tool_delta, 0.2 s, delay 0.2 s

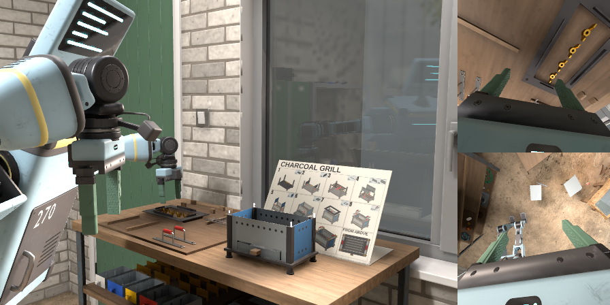R -196 177 700, 1 100 0, -4 0 -100, 110. L -228 380 1780, 6 100 -4, 48 1 88, 92. Base. Camera 482, 0 11 99, 100 0 0

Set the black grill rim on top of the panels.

R500500500500500500500 L556571509500508524500
